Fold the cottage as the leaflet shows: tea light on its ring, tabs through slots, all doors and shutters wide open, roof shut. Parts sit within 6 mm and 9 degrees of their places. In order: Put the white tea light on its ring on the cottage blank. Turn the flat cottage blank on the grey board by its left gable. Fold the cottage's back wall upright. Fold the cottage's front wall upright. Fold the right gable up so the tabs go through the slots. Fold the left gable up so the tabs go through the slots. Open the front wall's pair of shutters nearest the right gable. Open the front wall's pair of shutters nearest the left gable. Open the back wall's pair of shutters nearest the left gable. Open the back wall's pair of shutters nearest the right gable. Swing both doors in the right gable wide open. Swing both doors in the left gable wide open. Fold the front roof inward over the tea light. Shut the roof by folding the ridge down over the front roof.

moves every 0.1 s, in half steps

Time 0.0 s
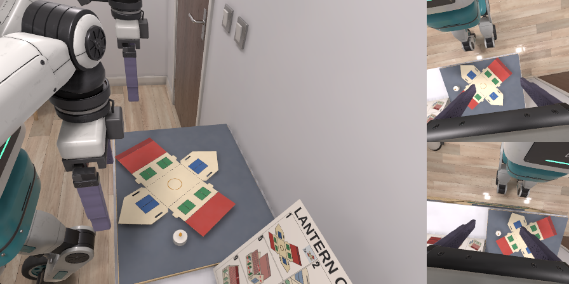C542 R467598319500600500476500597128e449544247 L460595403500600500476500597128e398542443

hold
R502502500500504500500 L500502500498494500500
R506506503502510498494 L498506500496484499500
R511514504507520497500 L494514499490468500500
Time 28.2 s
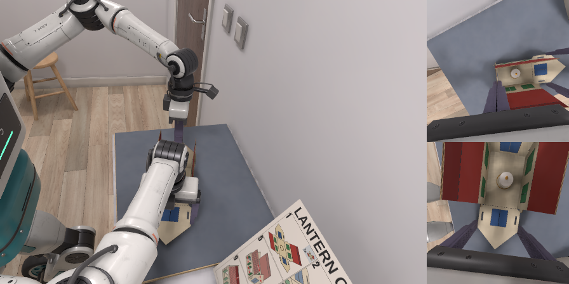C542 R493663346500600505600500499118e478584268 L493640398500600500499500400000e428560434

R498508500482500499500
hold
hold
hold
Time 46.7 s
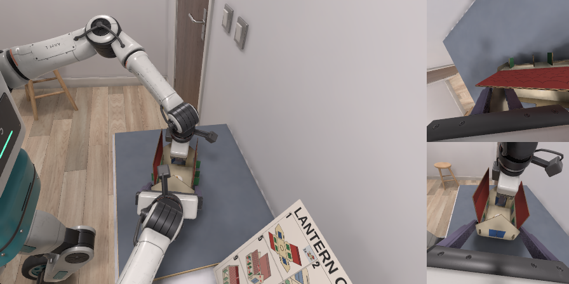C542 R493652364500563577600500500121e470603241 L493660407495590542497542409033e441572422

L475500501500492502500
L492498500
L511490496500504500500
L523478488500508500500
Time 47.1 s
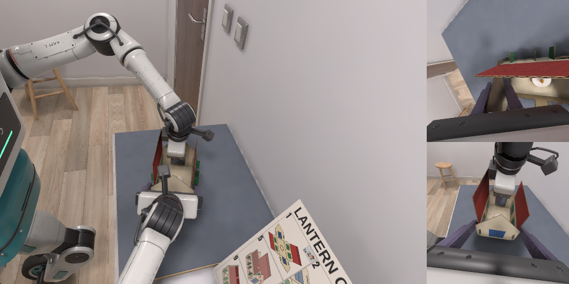C542 R493652364500564577600500501121e470603241 L491659407494590542499542409033e440571423

L521454475500506500500
L512432468
L505420472499502494500
L501418484498500487500
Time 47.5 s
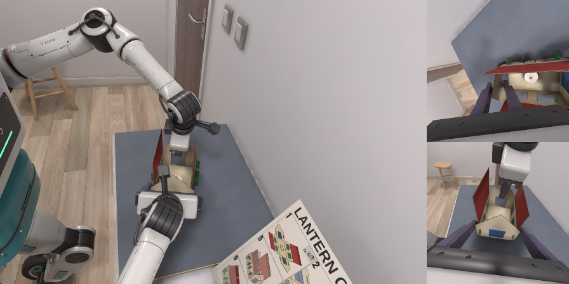C542 R493652364500563577600500500121e470603241 L494646401497591542497542409033e439565419

L499418494487500492500
L500422490476500498500
L500446467467500500500
L499474443463500501500
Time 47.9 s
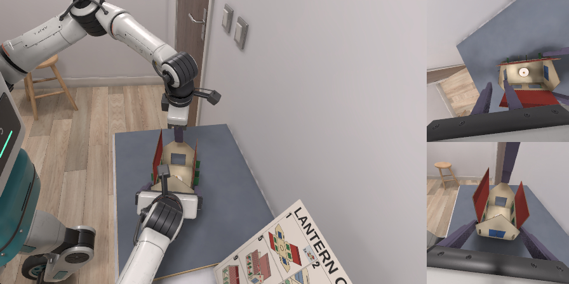C542 R493652364500564577600500500121e470603241 L493630397501596527499528404033e434559425

L499492418463500503500e501508506
L500498402463500501500e507510497
L500500394461500501500e511516496
L499504398461500501500
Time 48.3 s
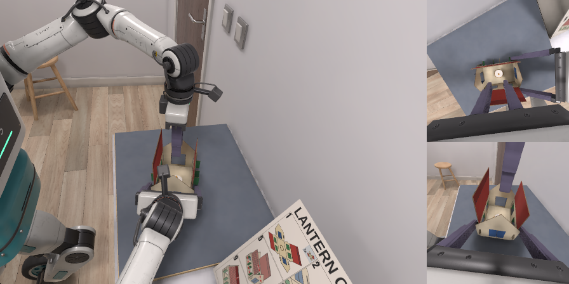C542 R493652364500563577600500500121e470603241 L493629377500600499498499400033e435562425

L498508412461500501500
L499514431463500501500
L501524460469498504500
L501532482477498506500
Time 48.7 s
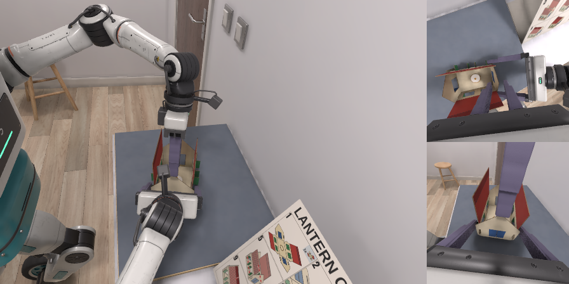C542 R493652364500564577600500500121e470603241 L493632362499596474499474404033e436569429

L501534492480500508500
L499532494482500507500
L501520496489500504500
hold
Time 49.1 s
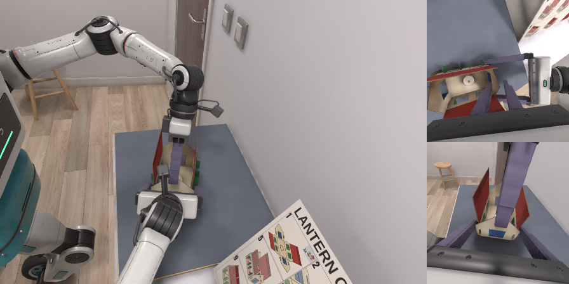C542 R493652364500564577600500500121e470603241 L493638361494592462501462408033e437576432

hold
L500502500
hold
hold
L501542494496500501500
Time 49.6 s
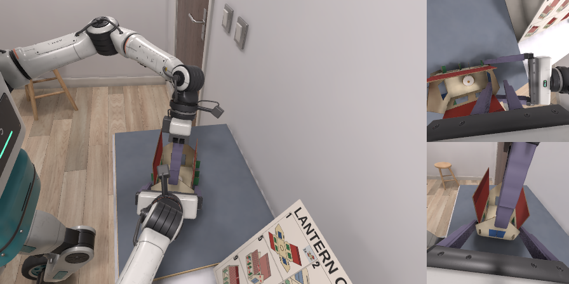C542 R493652364500563577600500500121e470603241 L493639361494592462501462408033e437576432

L500578488492500500500
L499582482492498500500
L500560478
L502556476500500500500
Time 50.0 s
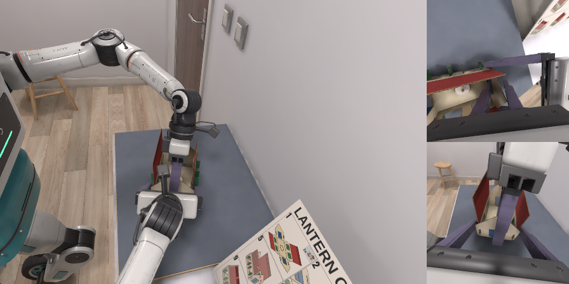C542 R493652364500564577600500500121e470603241 L493654356494590458502458409034e439584433

L504554476500500498500
L515536486502492490500
L523516494501486482500
L520502500499490486500
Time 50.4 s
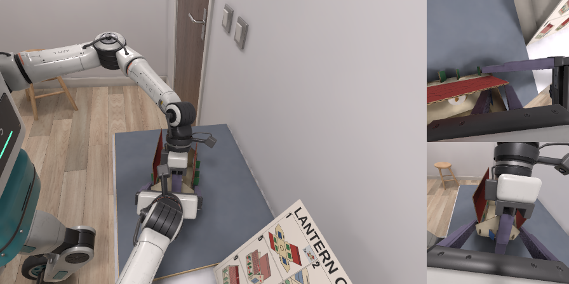C542 R493652364500564577600500500121e470603241 L496660354504591459504458409033e440586432

L508500500499498496500
L494498501499506508500
L475498501499514518500
L463500501499516514500
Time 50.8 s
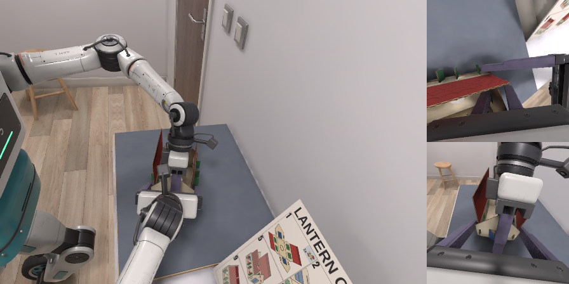C542 R493652364500564577600500500121e470603241 L493660354495591458501458409033e440587431

L463500501499512506500e497494506
L475500501500508502500
L492498500500502500500
L509490504500496500500
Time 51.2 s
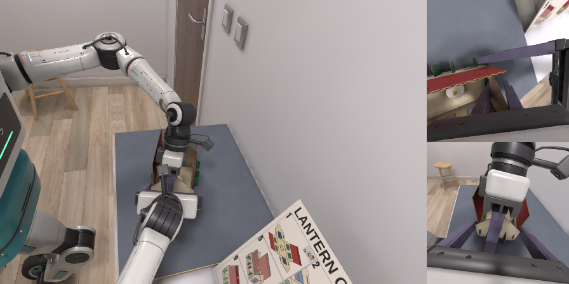C542 R493652364500563577600500500121e470603241 L489660354493591458498458409033e440586432

L522476510500492500500
L524452523500492500500
L513432531
L505420527499500494500
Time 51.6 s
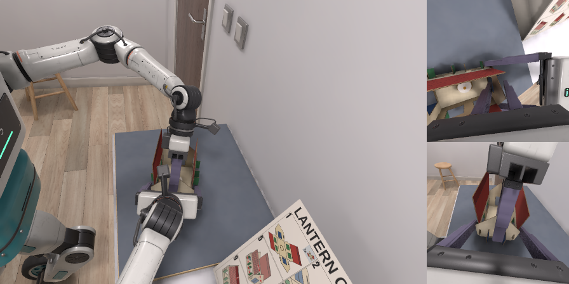C542 R493652364500563577600500500121e470603241 L493648359495591458502458409033e438582433

L501418516500500488500
L500418508512500488500
L502422511524500490492
L515442529531498487500
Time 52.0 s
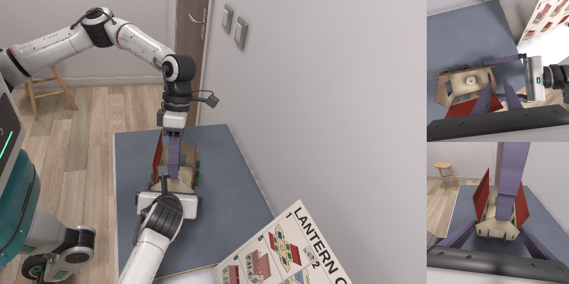C542 R493652364500563577600500500121e470603241 L493633361502594466498466406033e435571433

L530466555530496481467
L551482563529496477500
L568490560529496477500
L570502550527496477500
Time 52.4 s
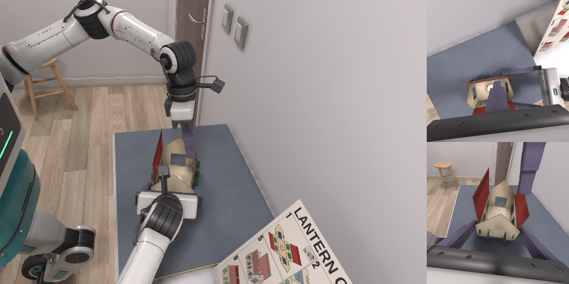C542 R493652364500563577600500500121e470603241 L505627375520597490498491400000e433563430

L557514541522496478500e501486486
L533528529514498482500
L512534512506500489500
L503526505
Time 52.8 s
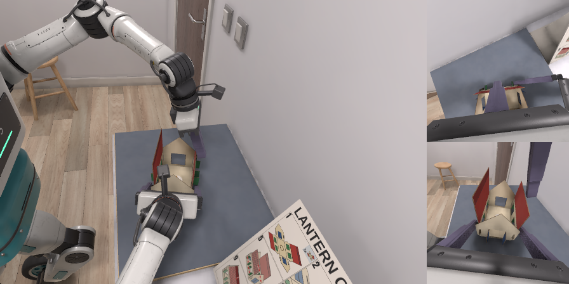C542 R493652364500563577600500500121e470603241 L511633380531595499499500400000e433562429

hold
hold
hold
L482506501
L463512501
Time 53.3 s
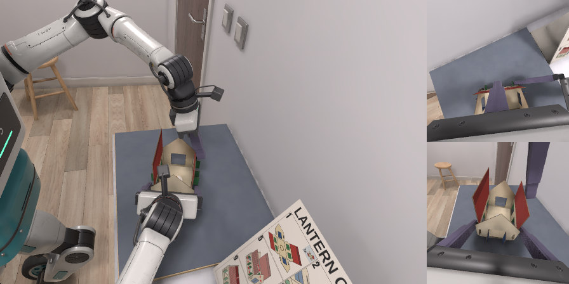C542 R493652364500563577600500500121e470603241 L510634380531595499498500400000e433563430

L457512502
L461514501
L467516500
L471518501
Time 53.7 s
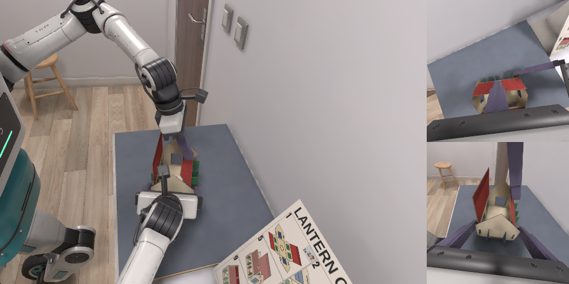C542 R493652364500563577600500500121e470603241 L502637380531595499499500400000e429562435

L480516500
L488508500
L494480499500500508500
L494450501501500514500
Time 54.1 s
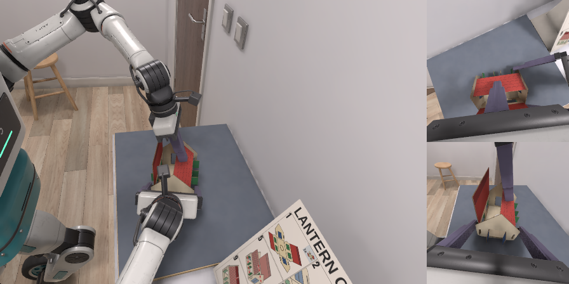C542 R493652364500563577600500500121e470603241 L498637380529596499499500400000e428561435

L474428499
L449424501501500506500
L422446502500500510500e460466517
L408476501499500514500e462476519
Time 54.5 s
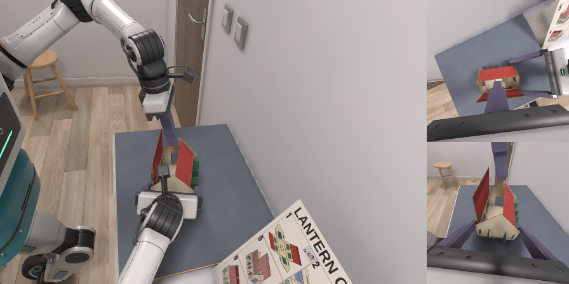C542 R493652364500563577600500500121e470603241 L488623380522598500498500400000e423555437

L418502501500500510500
L441518501
L471532501
L498538502
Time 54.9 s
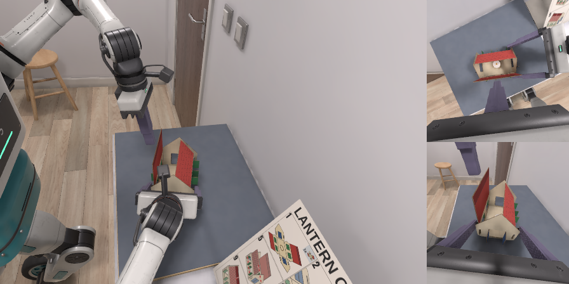C542 R493652364500563577600500500121e470603241 L475626381518598500498500400000e418554441

L522530500499500504500
L541514500501500506500
L551508497500500508500
L553512498500500510500
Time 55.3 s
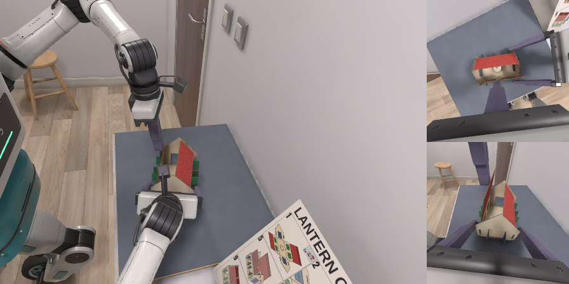C542 R493652364500563577600500500121e470603241 L482630381514599500499500400000e424557437

L555520500500500512500
L555528500499500514500
L551526499500500510500
L547518499501500504500
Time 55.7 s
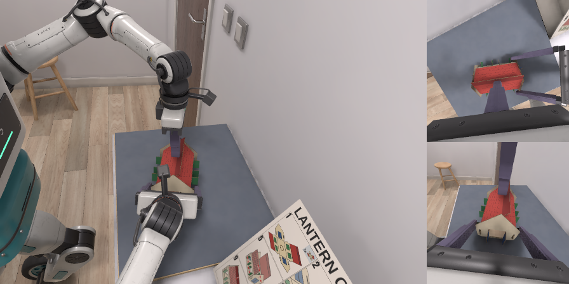C542 R493652364500563577600500500121e470603241 L494635380504600500498500400000e434563429

L541510500
L533510500
L518518501
L510526502
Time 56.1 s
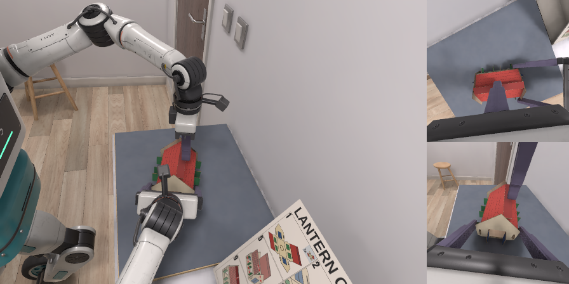C542 R493652364500563577600500499121e470603241 L500637380503600500498500400000e437566425

L528530501
L549528499
L545528498500500490500
L533528500500500480500e496498509
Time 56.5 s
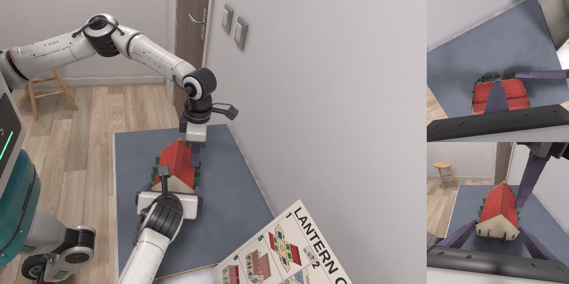C542 R493652364500563577600500500121e470603241 L508643380506600500498500400000e441571421

L526528503500500476500
L522528500500500478500
L509524498499500486500
L494518499
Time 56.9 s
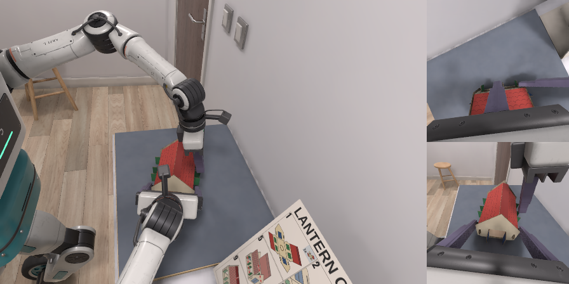C542 R493652364500563577600500500121e470603241 L512649380521598500499500400000e439570425

L486510499
L486504501
L489500502
hold
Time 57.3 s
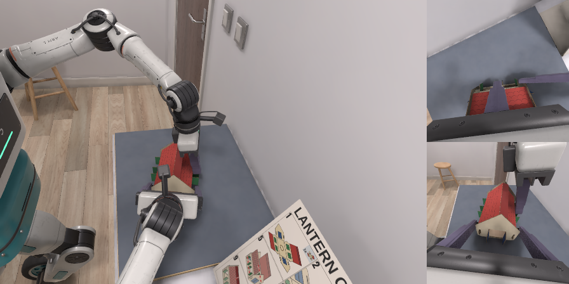C542 R493652364500563577600500500121e470603241 L509650380521598500499500400000e438570427

hold
hold
L506476499499500484500
L509450498500500467500
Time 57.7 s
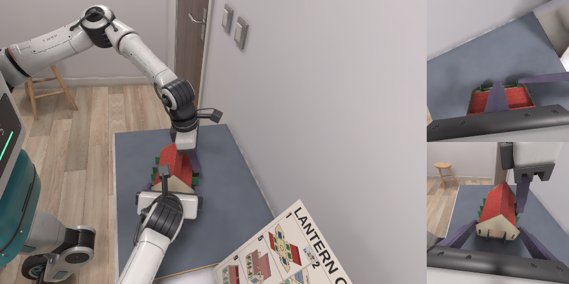C542 R493652364500563577600500500121e470603241 L510647380529596500499500400000e436568428

L492440500500500457500
L475448501500500455500
L467456500498500457500
L465468500499500461500
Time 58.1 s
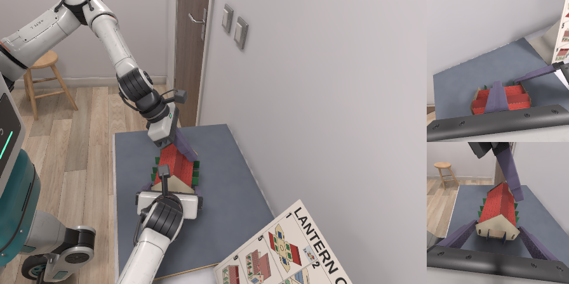C542 R493652364500563577600500500121e470603241 L505636380559581499499500400000e424558437

L468492498499500475500
L470510498
L476518500500500498500
L484516501500500500500
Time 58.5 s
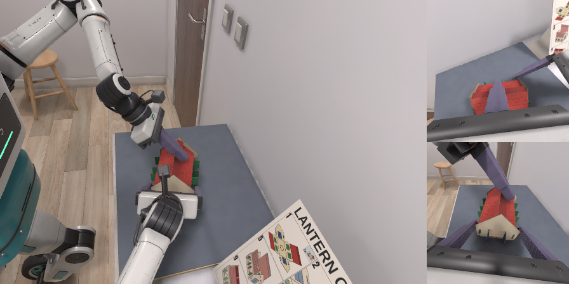C542 R493652364500564577600500500121e470603241 L499637380565576499499500400000e421557441

L490512500
L496502501499500504500
L502484502502500513500
L500468502502500523500e493472484
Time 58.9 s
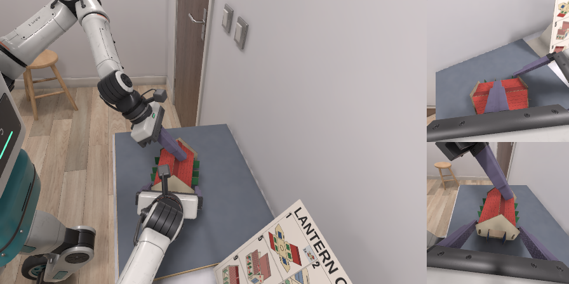C542 R493652364500564577600500500121e470603241 L498636381560580500499500400000e420557441

L474468499501500537500
L441480499501500549500
L419510499500500553500
L413540500501500551500
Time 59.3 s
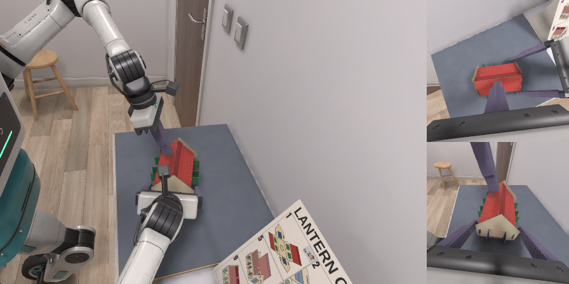C542 R493652364500564577600500500121e470603241 L485635380529596500499500400000e420553439

L427564500500500543500
L449574501500500533500
L475568501
L498552500
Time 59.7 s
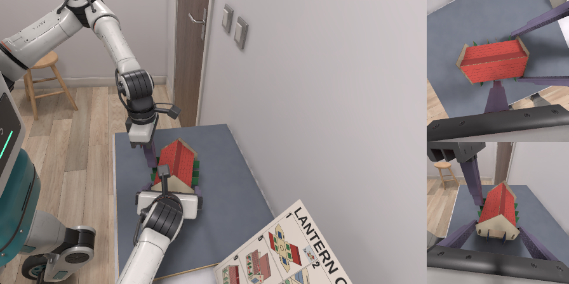C542 R493652364500564577600500500121e470603241 L476649381511599500498500400000e425560438

L510528500500500502500
L516510501
hold
hold
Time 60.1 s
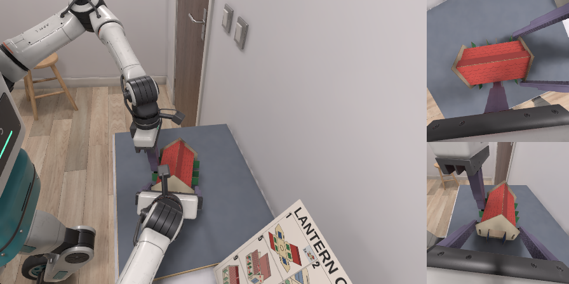C542 R493652364500564577600500500121e470603241 L478651381510600500498500400000e427562437

hold
R500508498498500502510 L494484501e490484500
L487466502
L487442504
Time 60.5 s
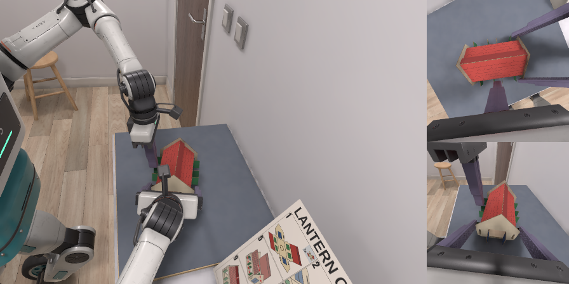C542 R493652364500563577600500500121e470603241 L476646381510599500498500400000e425559438

L494426509
L499414516
R500500500 L500412524500500500516
R500496500 L506422542498500498500
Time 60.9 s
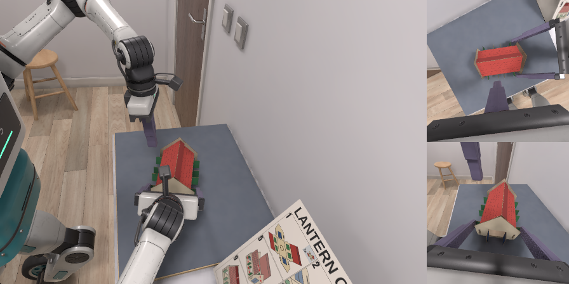C542 R493652364500564577600501500128e470603241 L476628385511599499498500400000e419554440

R500492500 L515436560498500498535
R500486498 L521452575498500498500
R500474492 L523464582498500498530e471506527
R499456482 L525472582498498498500
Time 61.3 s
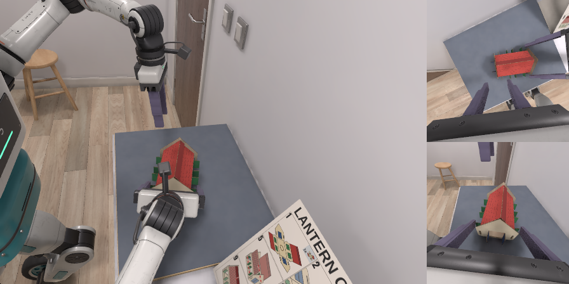C542 R493648362500564577600501500128e469601240 L480618402513599497498498400053e412555447

R496442469498500500500 L524474576498498498507
R486436455490498500500 L520482559498500498500
R475436447484498501500 L513490537
R468440441478500500500 L507496518
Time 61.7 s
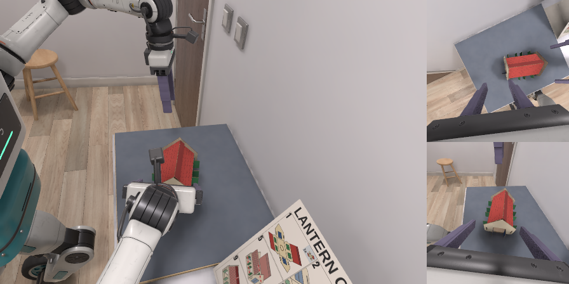C542 R490636354500569572600500500128e466594234 L484614412514599496499496400060e409557450

R466448441476500500500
R474462454482500501500
R483476472487500502500 L500500500
R490488486
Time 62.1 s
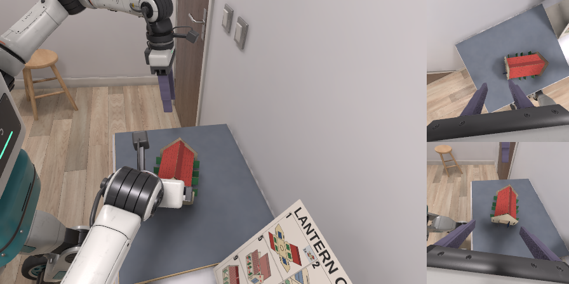C542 R485626344500579562600500500128e463587231 L484614413514599496499497400060e409557451

hold
hold
hold
hold
R506516509504500501500e500504498
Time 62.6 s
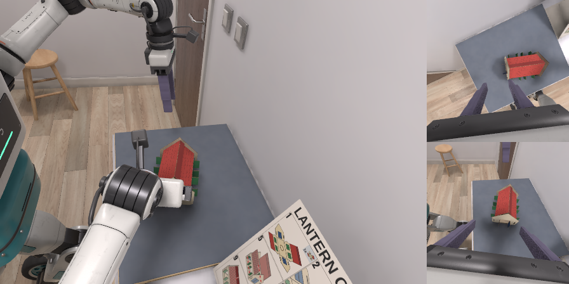C542 R485626344500578562600500500128e463587231 L484614413514599497499497400060e409557451

R515532519508500500500e502514498
R525550529516500499500e506532503
R531566538520500500500
R533570543522502500500
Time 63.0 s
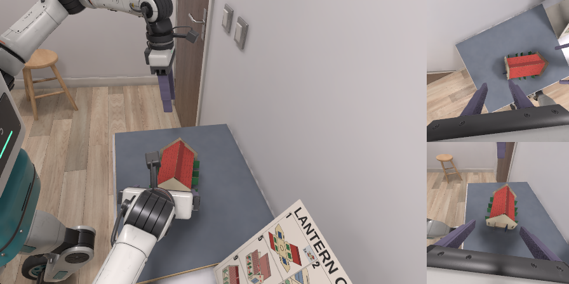C542 R489637349499572570600501500128e464593232 L484614413514599497499497400060e409557451

R528568544521502498500
R518558544513502498500
R508546544
R503532539
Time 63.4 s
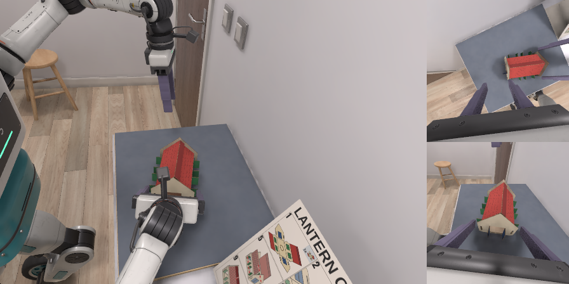C542 R493650360500565576600500499128e468602237 L484614413514599497499497400060e409557451

R501524529
R499512514
hold
hold
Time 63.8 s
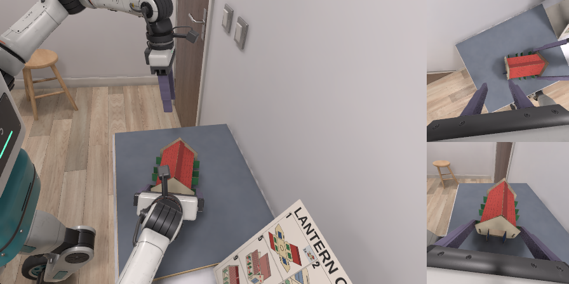C542 R493653363501565576600500499128e469603241 L484614413514599497499497400060e409557451

R500498498502500500489
R500500500
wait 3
R500504500500500500494
R500506500
hold
